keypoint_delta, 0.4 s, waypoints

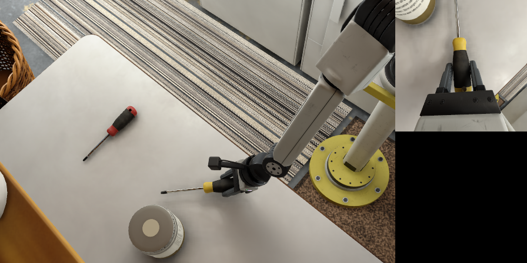R -64 886 247, -64 77 -4, -7 0 100, 33. Camera 927, -14 90 40, 99 15 0

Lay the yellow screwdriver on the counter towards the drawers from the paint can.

R501508500497499533502499467
